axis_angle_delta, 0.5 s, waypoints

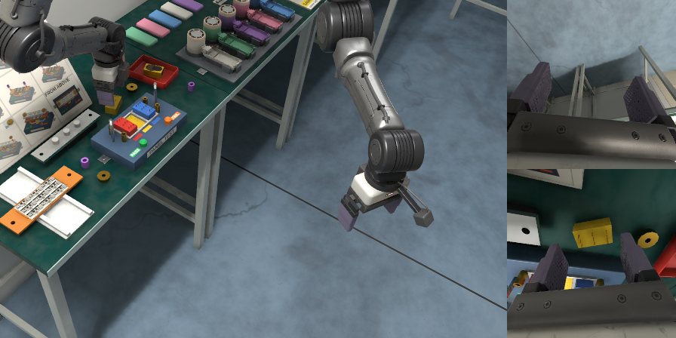R -158 -185 61, 0 0 -100, -79 61 0, 68. L 512 105 212, 0 0 -100, 0 -100 0, 94. Base. Camera 906 -474 1022, -53 39 -75, 48 87 12

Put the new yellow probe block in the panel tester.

right position: 0.0 0.0 -3.8; rotation: -0.16 -0.12 -0.98 0.3; gripper: 4.0
left position: 0.0 0.0 0.0
